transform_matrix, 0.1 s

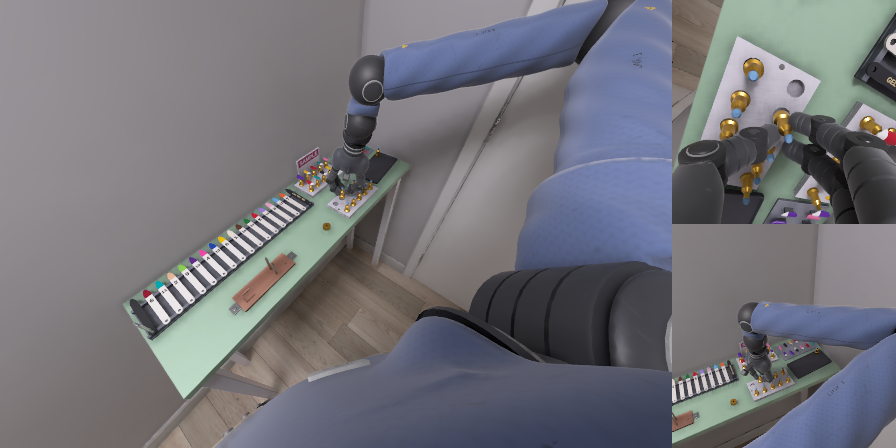R 651 -309 52, 22 4 -97, 62 76 18, 3, tips 0 -14 177, 15 14 179, -15 9 177. Base. Camera 125 -40 571, 58 -27 -77, -42 -91 0
matrix: -0.749 0.624 0.223 0.651 0.647 0.761 0.042 -0.309 -0.144 0.175 -0.974 0.052; gripper: 0.003; thumb: 0.000 -0.014 0.177; index: 0.015 0.014 0.179; middle: -0.015 0.009 0.177
base: 0.000 0.000 0.000

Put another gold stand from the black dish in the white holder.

matrix: -0.749 0.624 0.224 0.652 0.648 0.760 0.049 -0.308 -0.140 0.182 -0.973 0.046; gripper: 0.000; thumb: 0.000 -0.011 0.175; index: 0.015 0.008 0.177; middle: -0.015 0.008 0.177
base: 0.000 0.000 -0.001
